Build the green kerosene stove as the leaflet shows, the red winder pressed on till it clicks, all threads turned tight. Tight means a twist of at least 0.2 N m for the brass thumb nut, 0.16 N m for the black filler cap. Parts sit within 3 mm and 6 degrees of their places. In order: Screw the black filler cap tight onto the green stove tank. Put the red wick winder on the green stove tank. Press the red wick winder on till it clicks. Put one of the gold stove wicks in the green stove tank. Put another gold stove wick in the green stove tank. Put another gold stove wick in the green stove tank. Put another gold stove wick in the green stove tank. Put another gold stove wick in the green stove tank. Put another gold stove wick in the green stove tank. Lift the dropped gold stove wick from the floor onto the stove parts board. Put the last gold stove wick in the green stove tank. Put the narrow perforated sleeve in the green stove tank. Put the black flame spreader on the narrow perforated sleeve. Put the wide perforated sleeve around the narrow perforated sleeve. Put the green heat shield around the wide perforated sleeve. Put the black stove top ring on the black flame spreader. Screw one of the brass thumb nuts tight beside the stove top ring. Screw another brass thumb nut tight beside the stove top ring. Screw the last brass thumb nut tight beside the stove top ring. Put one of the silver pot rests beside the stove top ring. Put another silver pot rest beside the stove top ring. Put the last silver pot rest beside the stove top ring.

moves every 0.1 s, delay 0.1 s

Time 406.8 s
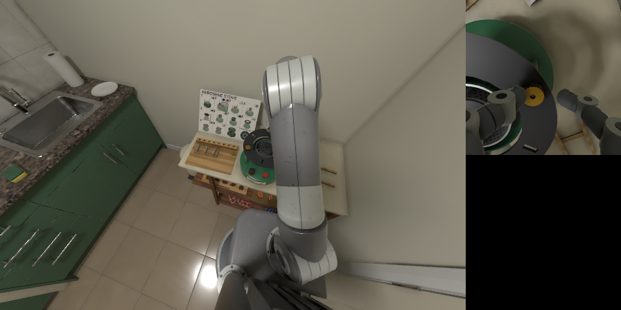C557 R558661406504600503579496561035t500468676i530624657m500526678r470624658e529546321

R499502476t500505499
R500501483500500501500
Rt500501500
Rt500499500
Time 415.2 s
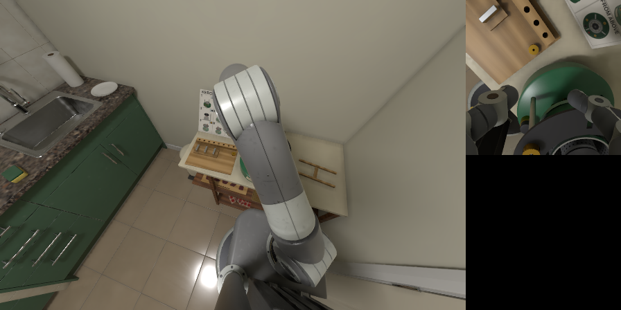C557 R505662397504600503579495561056t500459676i530625657m500539678r470624657e506545309

R497559500e489525520
R501561500501500501500e492528523
R502562500
R502559500
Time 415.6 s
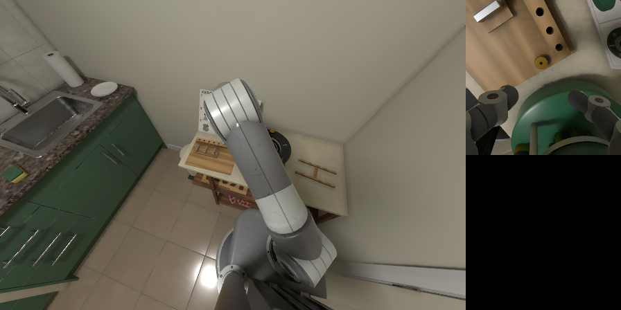C557 R501686396504600503575495566056t500459676i530625657m500539678r470624657e500556317

R502547500
R502532500
R501515500
R501505499
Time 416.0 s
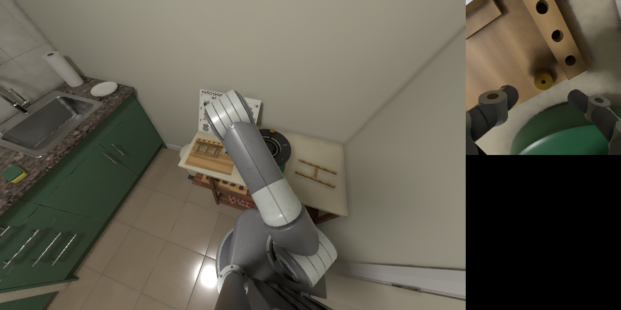C557 R501707396504600503575495566056t500459676i530625657m500539678r470624657e498567324

hold
hold
R501507500t500504500m500496500
R501515500t500505500m500495500
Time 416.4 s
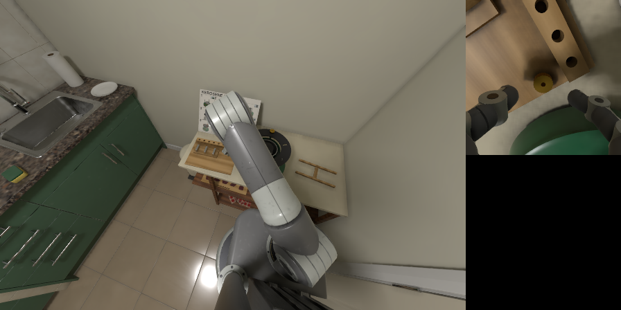C557 R501708396504600503575495566056t500459676i530625657m500539678r470624657e498568325

R502518501t500505500m500495500
R502515501t500505500m500495500
R502511500t500505500m500495500
R500507500t500505500m500495500
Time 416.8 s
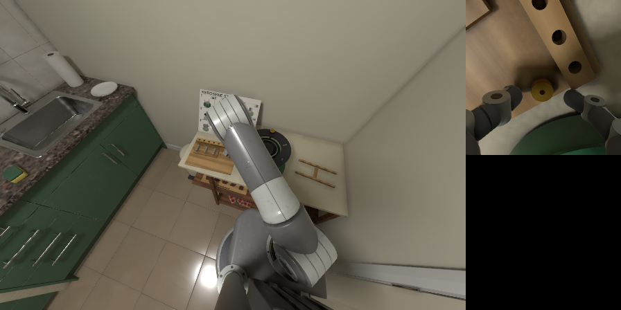C557 R502715396504600503575495566046t500464676i530625657m500533678r470624657e498572328

R500504500t500505500m500495500
Rt500505500m500495500
Rt500505500m500495500
Rt500505500m500495500
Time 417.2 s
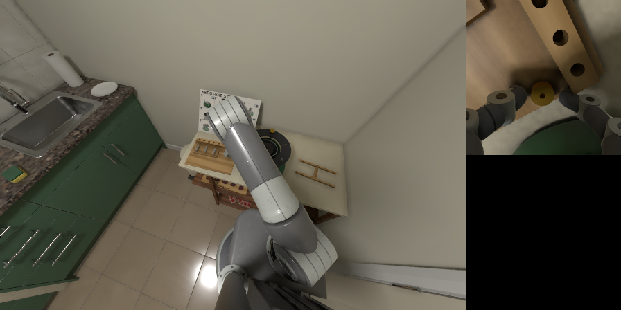C557 R502716396504600503575495566035t500469676i530625657m500528678r470624657e498573329

Rt500505500m500495500
Rt500505500m500495500
Rt500505500m500495500
Rt500505500m500495500
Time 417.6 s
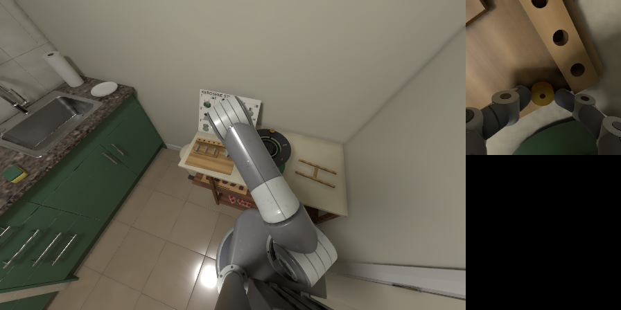C557 R502716396504600503575495566025t500474676i530625657m500522678r470624657e498573329

Rt500503499m500495498r500500501
Rt500510496i500496503m500484493r500497503
Rt500516493i500493506m500474488r500493506
Rt500519492i500493506m500472487r500493506
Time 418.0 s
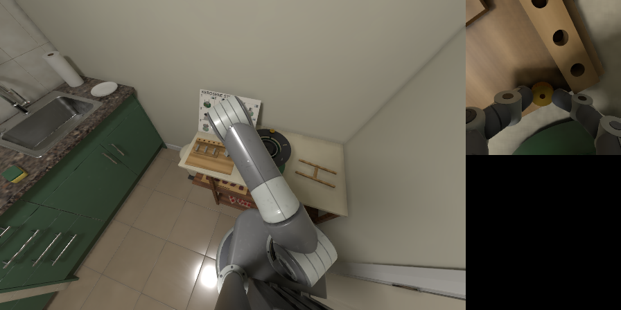C557 R502717396504600503575495566020t500476676i530622659m500519678r470624658e498573329

Ri500492506r500492506
Ri500492506r500492506
R500494500i500492506r500492506
R500483500i500492505r500492505
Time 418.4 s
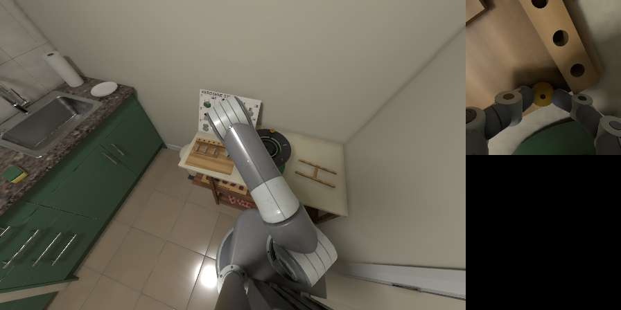C557 R502716396504600503575495566019t500477675i530613666m500519677r470615664e498574329

R500473500i500492505r500492505
R500468499i500493504r500492505
R501461500i500493504r500492505
R500451500i500494503r500492505
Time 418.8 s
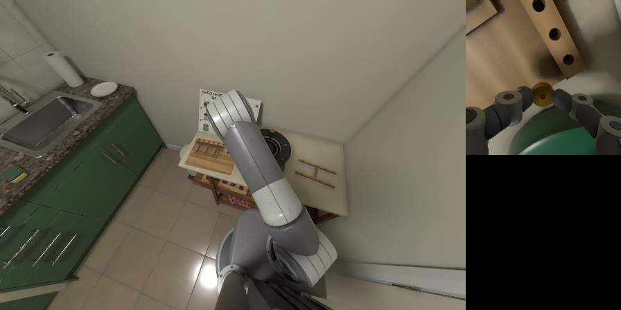C557 R502704396504600504575495566019t500477675i530604672m500519677r470605671e499567325

R500443500i500495502r500492504
R500438500
R501436500i500496502r500496502
R500436500
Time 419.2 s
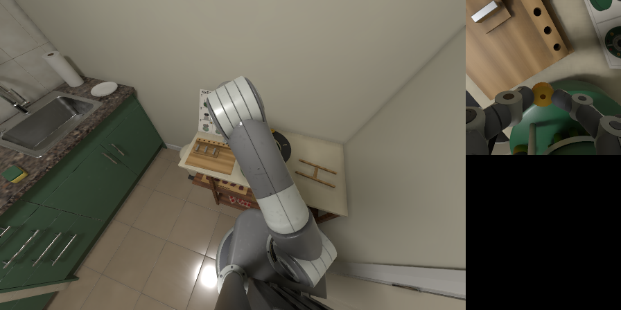C557 R502679396503600504575495566019t500477675i530598675m500519677r470597675e502553315

R506442497499498500500e510477478
R514454491499495500500e513478479
R527470482499491500500
R541483473499487500500
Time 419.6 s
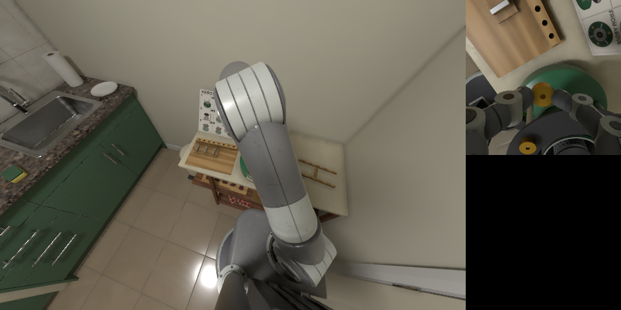C557 R507656393503600504571495570019t500477675i530595676m500519677r470595676e508541305

R551493466499484499500
R553496464499483499500
R553497464499483500500
R553498464499483500500
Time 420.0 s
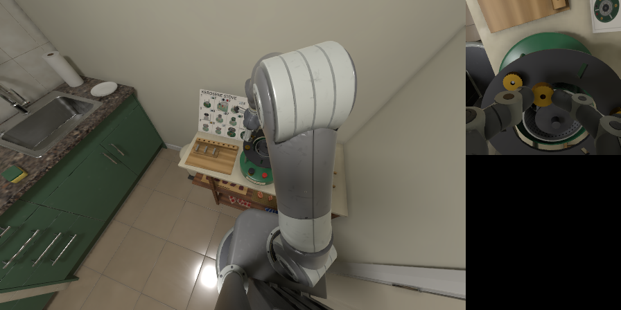C557 R528653379502600504552495585019t500477675i530595676m500519677r470595676e521530295

R554498463500483499500
R554497463500483499500
R550499466499484500500
R543502471499486500500
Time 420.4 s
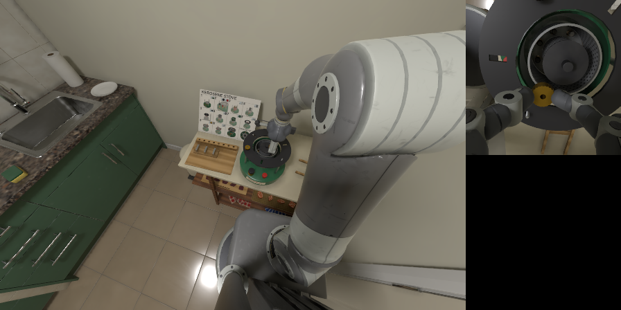C557 R552652363501600506528494596018t500477675i530595676m500519677r470595676e536523283

R531508479499489499500
R518515488499494499500
R507516496499498499500
R502509499
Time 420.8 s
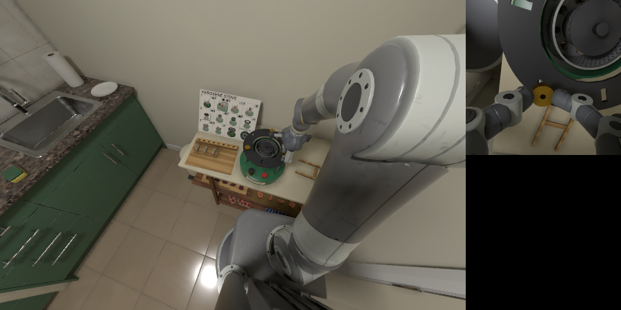C557 R563656354500600505515495599018t500477675i530595676m500519677r470595676e541521280

R500501500
hold
hold
hold
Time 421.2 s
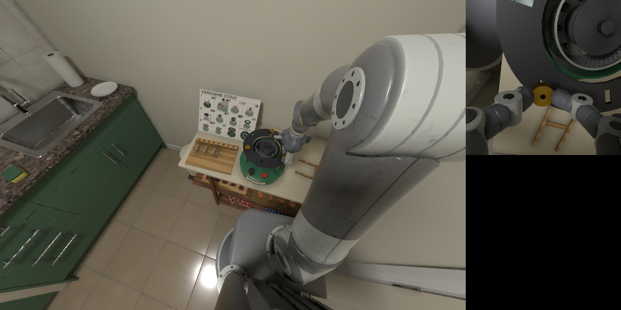C557 R564657354501600504515495599018t500477675i530595676m500519677r470595676e541522282

hold
R500500500
R500500501
hold
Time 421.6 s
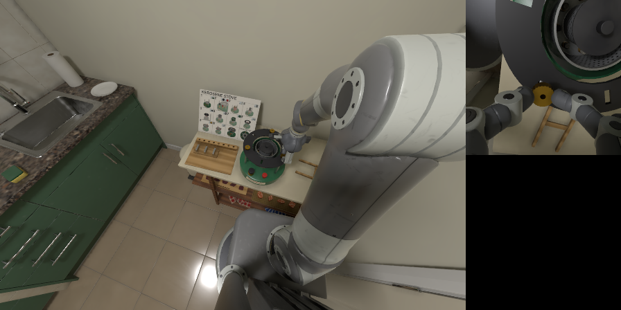C557 R564657355501600504515495599018t500477675i530595676m500519677r470595676e541522282

hold
hold
R500503500
R500506500501500501500
R500508499
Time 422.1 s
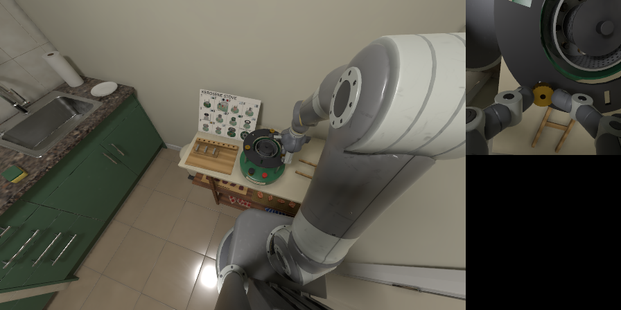C557 R563658355501600505515495599018t500477675i530595676m500519677r470595676e541522282

R501507499
R501507500
R500507500500503500500
R500506499500520500500e492502505
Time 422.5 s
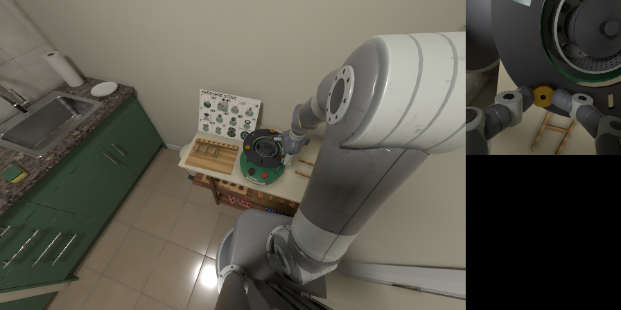C557 R564661355500600505516495599018t500478675i530595676m500519677r470595676e541523285

R500506499500538500500e487502505
R499506499500547500500e486503506
R499503500500549500500e485504505
R499499501501541500500
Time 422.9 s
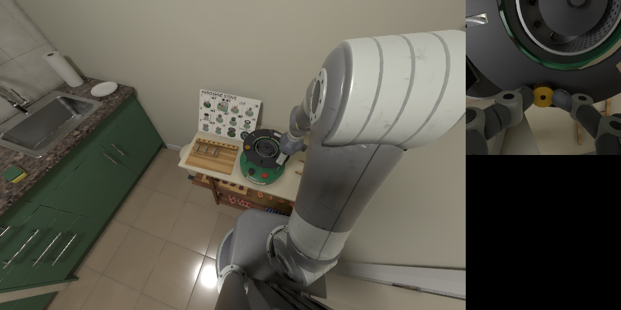C557 R564663354503600504567495574018t500477675i530595676m500519677r470595676e536524286

R499499501500522500500
R499499501500507500500
hold
hold
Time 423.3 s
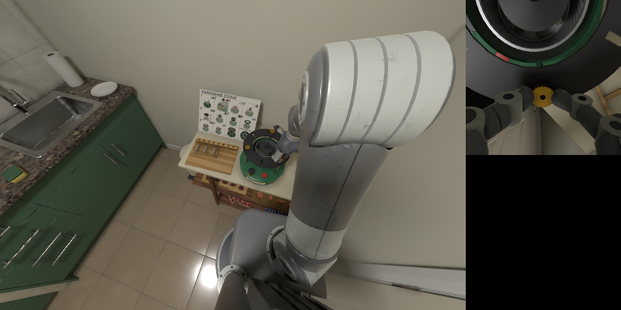C557 R564663354504600504586494551018t500477675i530595676m500519677r470595676e533524287

R499498501t500511497m500483494
Rt500502499m500497499
R499498501t500499500m500501500
Rt500498500m500502500
Rt500497500m500503500
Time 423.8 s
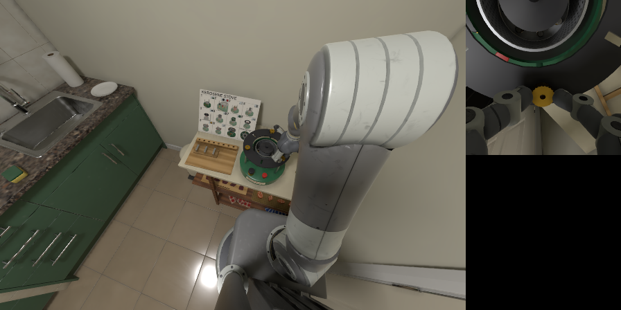C557 R564662354504600504585494552022t500475676i530595676m500521678r470595676e533524287

R498499501
R488500503499499500500
R481500504i500513493m500503500r500513493
R492500497499500500500
